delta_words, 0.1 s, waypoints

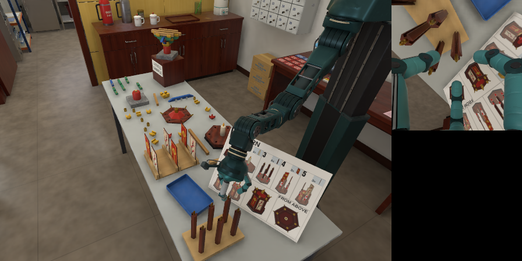R 132 676 513, 0 100 0, 53 0 85, 56, tips 0 -36 152, 31 18 153, -32 18 152. Base. Camera 896, 1 62 78, 100 -2 0

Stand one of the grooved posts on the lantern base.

R down 10 near 1 close 17t500510500i491495500m509495500
